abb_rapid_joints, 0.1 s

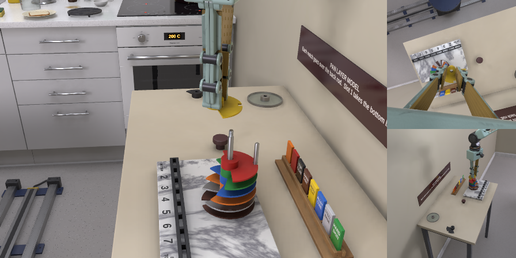R joints 9 36 90 1 55 12, 843 -122 1100, -1 1 -100, 37 93 1, 28. Torso joints 145. Base. Camera 779 -788 1377, 3 88 -47, 100 -4 0
MoveAbsJ [8.8,35.7,89.8,0.8,54.9,12.5], vmax, fine, tool0;
g_MoveTo 28.4;
Set_torso [144.7];
Set_base [0.0,0.0,0.0];

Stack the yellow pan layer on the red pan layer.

MoveAbsJ [11.6,37.1,86.0,0.3,56.8,7.5], vmax, fine, tool0;
g_MoveTo 17.7;
Set_base [0.0,-0.1,0.0];
